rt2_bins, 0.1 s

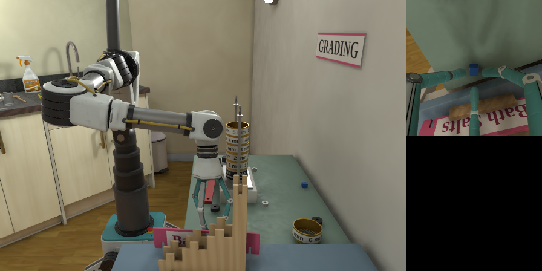R 370 -588 46, 1 -21 -98, 62 -77 16, 31, tips 0 -22 199, 19 11 199, -18 11 199. Base. Camera 356 -1303 569, 0 95 -33, 100 -1 -2

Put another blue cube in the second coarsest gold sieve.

0 128 128 126 128 128 128 210 128 128 128 128 128 128 128 128 128 128 128 128
